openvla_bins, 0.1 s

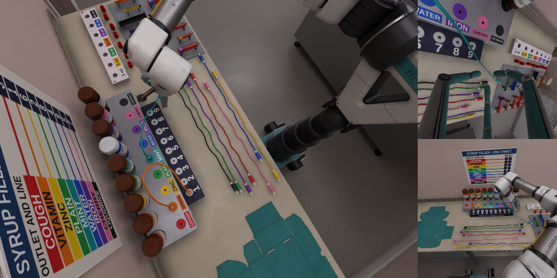R -179 -184 706, -33 -12 94, -13 -98 -17, 36, tips 0 -24 199, 21 12 200, -21 13 200. Base. Camera 784, 7 -26 -96

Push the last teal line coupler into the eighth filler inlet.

124 118 135 131 126 163 53 128 128 128 128 128 128 128 128 128 128 128 128
